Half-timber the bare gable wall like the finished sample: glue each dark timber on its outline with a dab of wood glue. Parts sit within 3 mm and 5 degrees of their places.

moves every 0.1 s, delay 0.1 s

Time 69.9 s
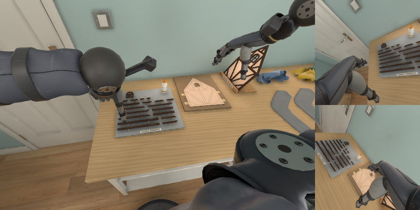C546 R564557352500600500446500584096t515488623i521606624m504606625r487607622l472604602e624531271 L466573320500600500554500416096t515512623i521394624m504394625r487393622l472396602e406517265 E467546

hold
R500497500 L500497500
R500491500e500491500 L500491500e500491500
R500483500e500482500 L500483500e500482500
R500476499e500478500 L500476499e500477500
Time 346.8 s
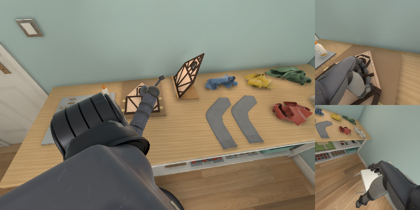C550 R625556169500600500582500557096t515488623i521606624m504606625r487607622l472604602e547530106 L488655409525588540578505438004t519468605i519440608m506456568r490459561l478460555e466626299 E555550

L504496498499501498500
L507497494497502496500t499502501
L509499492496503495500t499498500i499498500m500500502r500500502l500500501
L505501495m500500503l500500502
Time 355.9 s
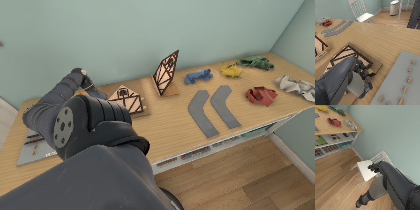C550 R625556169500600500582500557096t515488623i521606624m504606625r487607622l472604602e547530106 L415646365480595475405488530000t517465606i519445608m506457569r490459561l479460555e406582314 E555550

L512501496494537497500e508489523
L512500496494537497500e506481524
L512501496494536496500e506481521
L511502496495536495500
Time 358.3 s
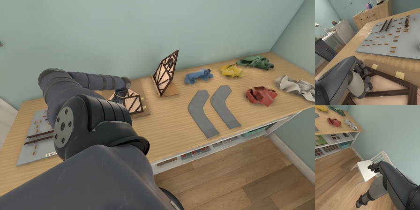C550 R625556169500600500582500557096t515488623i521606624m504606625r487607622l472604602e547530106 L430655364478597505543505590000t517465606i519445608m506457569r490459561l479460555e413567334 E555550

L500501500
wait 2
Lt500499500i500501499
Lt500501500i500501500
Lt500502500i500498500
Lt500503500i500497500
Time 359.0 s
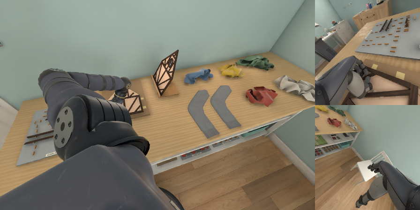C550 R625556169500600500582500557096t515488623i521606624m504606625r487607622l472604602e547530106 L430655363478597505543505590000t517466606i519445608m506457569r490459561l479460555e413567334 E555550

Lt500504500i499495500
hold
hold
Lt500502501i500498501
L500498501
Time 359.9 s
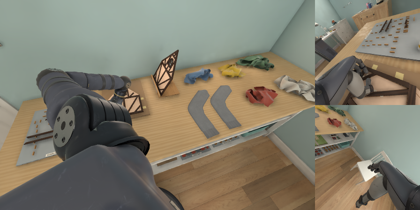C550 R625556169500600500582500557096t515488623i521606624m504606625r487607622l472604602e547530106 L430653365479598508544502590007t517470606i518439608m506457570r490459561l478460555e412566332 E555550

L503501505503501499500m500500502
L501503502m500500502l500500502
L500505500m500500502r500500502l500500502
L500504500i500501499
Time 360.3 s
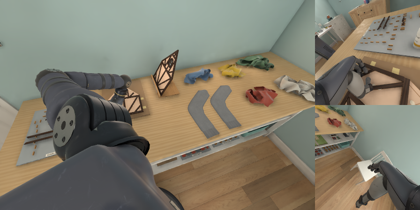C550 R625556169500600500582500557096t515488623i521606624m504606625r487607622l472604602e547530106 L432654367481597513545497589005t517468607i518438608m506457573r490460565l479461558e413566333 E555550

hold
hold
hold
L498493501502498499500i500500501
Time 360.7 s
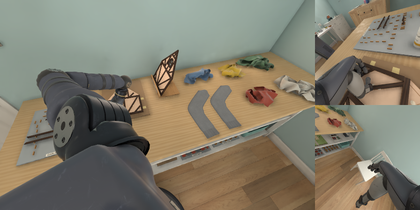C550 R625556169500600500582500557096t515488623i521606624m504606625r487607622l472604602e547530106 L432655367481597512545497589005t517467606i518438607m506457574r490460566l479461560e413566333 E555550

L496486501505495499500
L493486501510487499500
L491488502516479498500e482518468
L489492503518474497500e482523462
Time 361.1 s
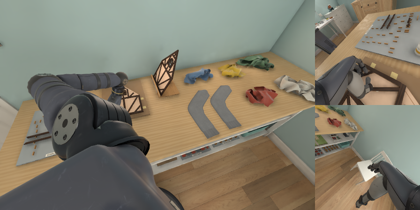C550 R625556169500600500582500557096t515488623i521606624m504606625r487607622l472604602e547530106 L429649368480595523527483595005t517467606i518438608m506457574r490460566l479461560e406570323 E555550

L489495505518473496500
L489496507517473496500
L488497508516472496500
L488498509515471495500e500526473
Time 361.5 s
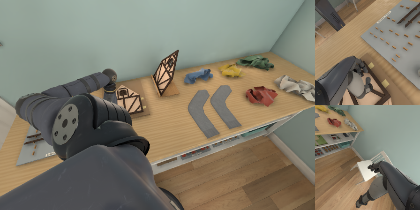C550 R625556169500600500582500557096t515488623i521606624m504606625r487607622l472604602e547530106 L424647372473589537486458590005t517467606i518438608m506457574r490460566l479461560e402577310 E555550

L488498509513471494500e504529475
L488499509512471494500
L488499510511470494500
L487500511510470493500
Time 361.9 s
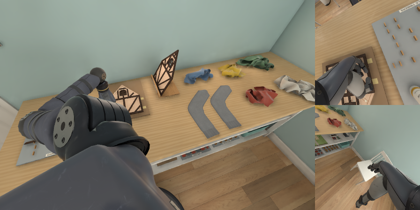C550 R625556169500600500582500557096t515488623i521606624m504606625r487607622l472604602e547530106 L418646376464585539446447565005t517467606i518438608m506457574r490460566l479461560e403587302 E555550

L487500512510470492500
L487500512509470492500
L488499511507472492500
L493499507504483495500
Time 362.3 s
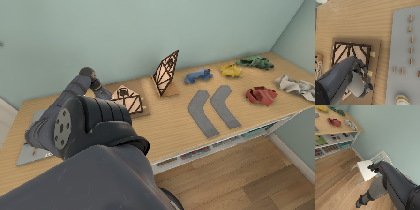C550 R625556169500600500582500557096t515488623i521606624m504606625r487607622l472604602e547530106 L412646381458585532418449528005t517467606i518438608m506457574r490460566l479461560e406593299 E555550

L498500502502494498500
hold
hold
hold
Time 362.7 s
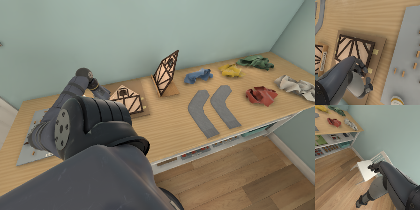C550 R625556169500600500582500557096t515488623i521606624m504606625r487607622l472604602e547530106 L412646381458585531416451522005t517467606i518438608m506457574r490460566l479461560e407594298 E555550

hold
B500500504
B500500516
B500500534
R500500501 L499500500 B500500550
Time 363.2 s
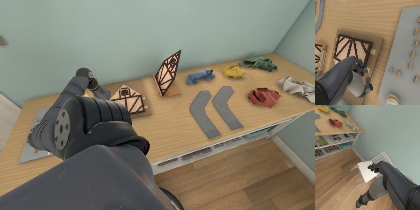C550 R625556169500600500582500557096t515488623i521606624m504606625r487607622l472604602e547530106 L412646381458585531416450522005t517467606i518438608m506457574r490460566l479461560e407594298 E555550

R500500502 L498501500 B500500561
R500500502 B500500566
L499500499 B500500566
B500500560
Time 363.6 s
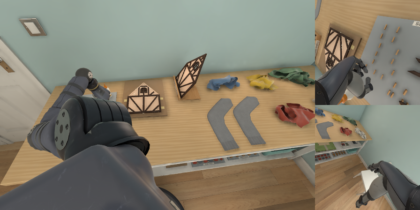C550 R625556169500600500582500557096t515488623i521606624m504606625r487607622l472604602e547530106 L411646381458585531416450522005t517467606i518438608m506457574r490460566l479461560e407594298 E555550

B500500550
L501500500 B500500535
R500500499 L501500501 B500500518
L502500501
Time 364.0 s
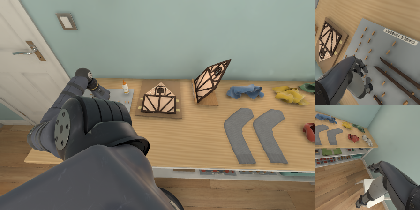C550 R625556169500600500582500557096t515488623i521606624m504606625r487607622l472604602e547530106 L411646381458585531416451522005t517467606i518438608m506457574r490460566l479461560e407594298 E555550

R500500498
L501499500
hold
hold
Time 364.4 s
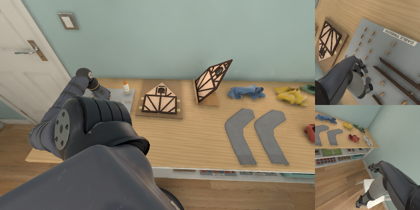C550 R625556169500600500582500557096t515488623i521606624m504606625r487607622l472604602e547530106 L412646381458585531416450522005t517467606i518438608m506457574r490460566l479461560e407594298 E555550

L499500501500498499500
L494500506502486495500
L489500512505473490500
L486500515505466488500
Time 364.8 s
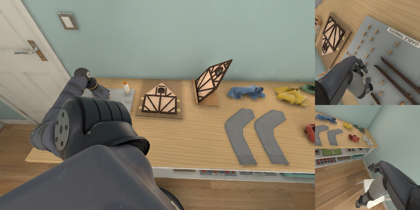C550 R625556169500600500582500557096t515488623i521606624m504606625r487607622l472604602e547530106 L409646384459588525410457503005t517467606i518438608m506457574r490460566l479461560e409597298 E555550

L485501514504465487500
L485501514504466486500
L486501514503467486500
L487501514502467485500
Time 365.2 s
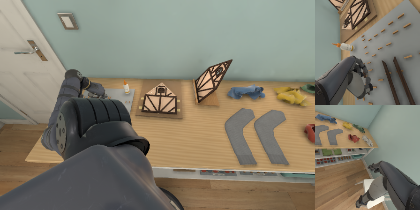C550 R625556169500600500582500557096t515488623i521606624m504606625r487607622l472604602e547530106 L403647389469594510414477454005t517467606i518438608m506457574r490460566l479461560e413601301 E555550

L487502514502467484500
L487503514501467484500
L487504513500468483500
L488505512500469483500
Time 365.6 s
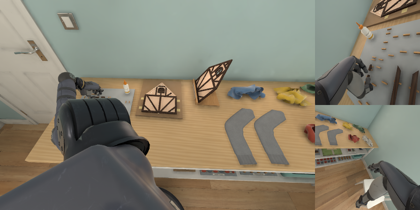C550 R625556169500600500582500557096t515488623i521606624m504606625r487607622l472604602e547530106 L399648395491600501443496418005t517467606i518438608m506457574r490460566l479461560e417603305 E555550

L489507511499469483500
L491508509499469482500
L492509508499472483500
L495507505500483490500
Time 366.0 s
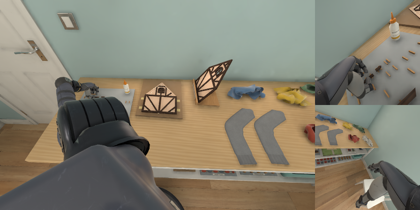C550 R625556169500600500582500557096t515488623i521606624m504606625r487607622l472604602e547530106 L396651399518598501485504401005t517467606i518438608m506457574r490460566l479461560e421605308 E555550

L499502502500494497500
hold
hold
hold
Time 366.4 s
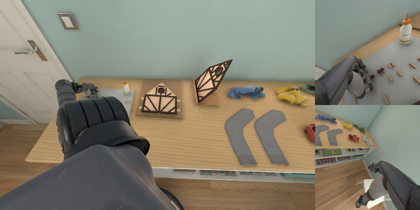C550 R625556169500600500582500557096t515488623i521606624m504606625r487607622l472604602e547530106 L395652400521598502491504401005t517467606i518438608m506457574r490460566l479461560e422605308 E555550

hold
L499504499
L498508499
L499509499
L500507500
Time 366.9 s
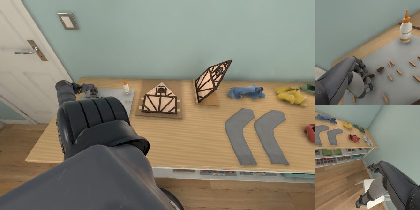C550 R625556169500600500582500557096t515488623i521606624m504606625r487607622l472604602e547530106 L395654399521598502491504401005t517467606i518438608m506457574r490460566l479461560e422606308 E555550

hold
hold
hold
hold
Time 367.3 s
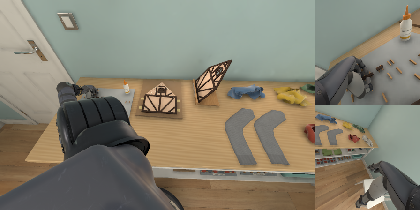C550 R625556169500600500582500557096t515488623i521606624m504606625r487607622l472604602e547530106 L395656399521598502490504401005t517467606i518438608m506457574r490460566l479461560e422606308 E555550

Lt500496500i500505500
Lt500495500
Li501506500
Li501506500
Lt500503499i500501499
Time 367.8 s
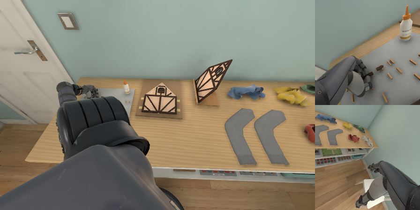C550 R625556169500600500582500557096t515488623i521606624m504606625r487607622l472604602e547530106 L395655399521598502490504401000t517464607i519444609m506457574r490460566l479461560e422606308 E555550

Lt500501499i500502498m500499499r500500498l500500499
Lm500500497r500500497l500500498
Lt500498499i500503499m500500497l501500497
Lm500500497r500500497
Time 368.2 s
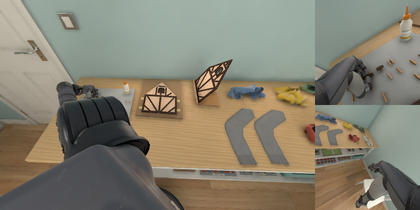C550 R625556169500600500582500557096t515488623i521606624m504606625r487607622l472604602e547530106 L395655399521598502490504401000t517465606i519445608m506457571r491460563l479461557e422606308 E555550

Lm500500497l500499498
Lr499499498
L500500500l500499499
L501494498
L502487496
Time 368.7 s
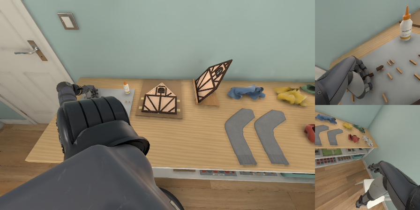C550 R625556169500600500582500557096t515488623i521606624m504606625r487607622l472604602e547530106 L395655399521598502491504401000t517465606i519445608m507457569r490459561l479460555e422606308 E555550

L506480490500496500500
L511475485500491500500e508516476
L515474482500484500500
L519475482499479500500
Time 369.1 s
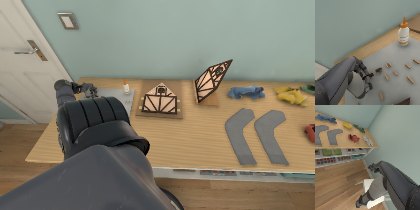C550 R625556169500600500582500557096t515488623i521606624m504606625r487607622l472604602e547530106 L399645393520598505504504400000t517465606i519445608m507457569r490459561l479460555e425612298 E555550

L522478482498476499500
L524480484499474499500
L527483485499472500500
L529484487499470500500
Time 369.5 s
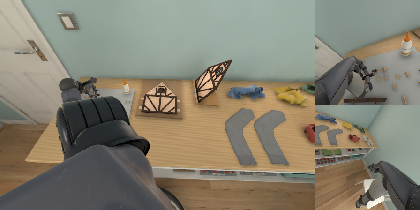C550 R625556169500600500582500557096t515488623i521606624m504606625r487607622l472604602e547530106 L408637387518598510537503407000t517465606i519445608m507457569r490459561l479460555e436620290 E555550

L530487490499469500500
L531490493499469500500
L531493496499470501500
L530496499499469501500
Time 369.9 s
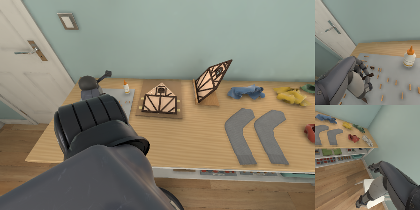C550 R625556169500600500582500557096t515488623i521606624m504606625r487607622l472604602e547530106 L420632383511598516574503433000t517465606i519445608m507457569r490459561l479460555e452626292 E555550

L530499502499468501500
L531501505499468501500
L531504508499467501500
L531506511499466501500
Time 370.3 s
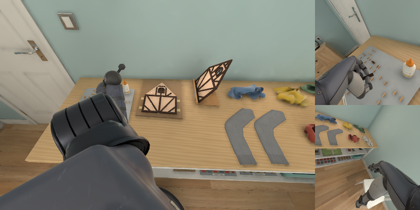C550 R625556169500600500582500557096t515488623i521606624m504606625r487607622l472604602e547530106 L435632384500598519598503482000t517465606i519445608m507457569r490459561l479460555e471626301 E555550

L530509514500465502500
L526510515501468502500e530485531
L516507509501480501500
L505502503
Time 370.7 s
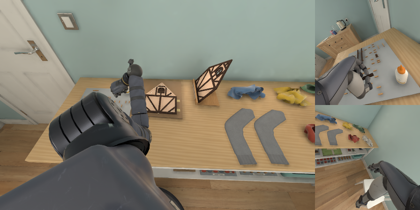C550 R625556169500600500582500557096t515488623i521606624m504606625r487607622l472604602e546530105 L445635389490598517597506525000t517465606i519445608m507457569r490459561l479460555e484620312 E555550

hold
hold
B500500499
B500500489
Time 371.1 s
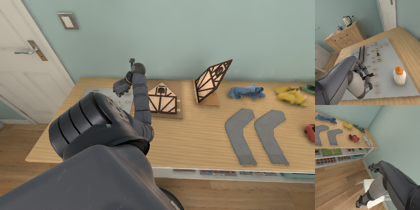C550 R625556169500600500582500557096t515488623i521606624m504606625r487607622l472604602e547530106 L445635389490598517597505525000t517465606i519445608m507457569r490459561l479460555e484620313 E555550

B500500472
R499500498 B500500455
L501499499 B500500448
B500500452
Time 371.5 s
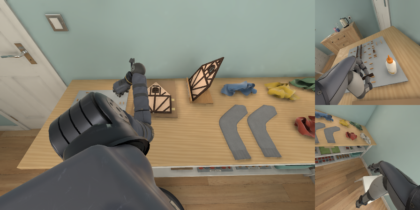C550 R625556168500600500582500557096t515488623i521606624m504606625r487607622l472604602e546530106 L445635389490598517597505525000t517465606i519445608m507457569r490459561l479460555e484620313 E555550

B500500466
B500500485
R500499503 L498501501
hold
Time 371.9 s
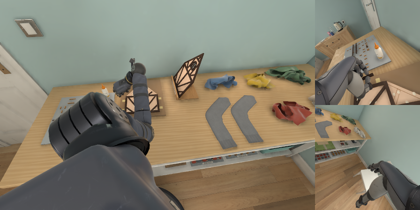C550 R625556168500600500582500557096t515488623i521606624m504606625r487607622l472604602e547530106 L445635389490598517597505525000t517465606i519445608m507457569r490459561l479460555e484620313 E555550

hold
hold
hold
R500500500
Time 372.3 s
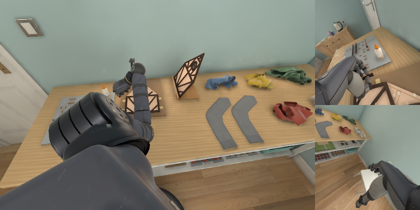C550 R625556169500600500582500557096t515488623i521606624m504606625r487607622l472604602e547530106 L445635389490598517597505525000t517465606i519445608m507457569r490459561l479460555e484620313 E555550

hold
hold
hold
L510508509501485500500e519487517
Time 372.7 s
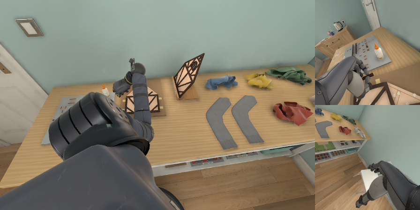C550 R625556169500600500582500557096t515488623i521606624m504606625r487607622l472604602e547530106 L445635389490598517597505525000t517465606i519445608m507457569r490459561l479460555e484620313 E555550

L520516518501471501500e540470535
L524520524501467501500e542459543
L521522524501470501500e529454545
L516521522501473501500e510456543
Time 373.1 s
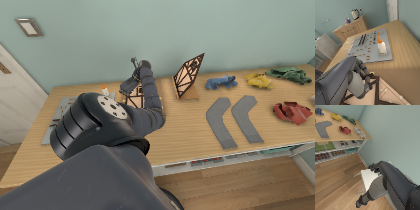C550 R625556169500600500582500557096t515488623i521606624m504606625r487607622l472604602e546530105 L453643398482598513576506565000t517465606i519445608m507457569r490459561l479460555e499604330 E555550

L512521520501478500500e490462540
L508520517501484500500
L506518513501490500500
L504512507
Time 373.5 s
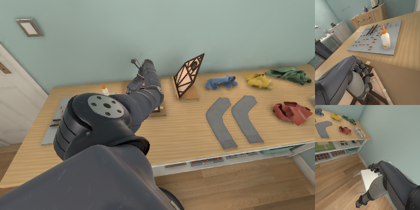C550 R625556169500600500582500557096t515488623i521606624m504606625r487607622l472604602e547530106 L457652405478597509557505582000t517465606i519445608m507457569r490459561l479460555e492591344 E555550

hold
hold
L500500499500500500500
hold
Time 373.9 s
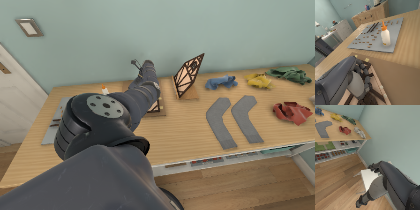C550 R625556169500600500582500557096t515488623i521606624m504606625r487607622l472604602e547530106 L457653406478597509557505582000t517465606i519445608m507457569r490459561l479460555e491590346 E555550

hold
L500502500500500499500
L500505500
L499505500
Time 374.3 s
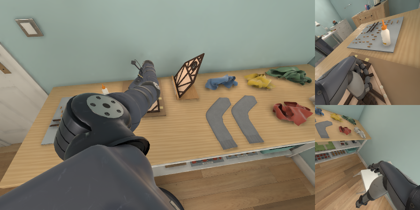C550 R625556169500600500582500557096t515488623i521606624m504606625r487607622l472604602e547530106 L457654406479597509557505582000t517465606i519445608m507457569r490459561l479460555e490590346 E555550

L499504500
L500502499
L501501499
L502501499
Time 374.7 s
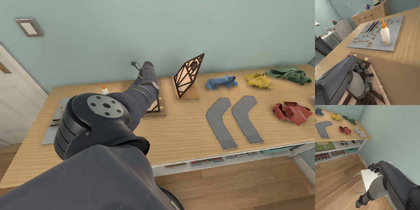C550 R625556169500600500582500557096t515488623i521606624m504606625r487607622l472604602e547530106 L457655406479597509557505582000t517465606i519445608m507457569r490459561l479460555e490590346 E555550

L501502499
L501502500
hold
hold
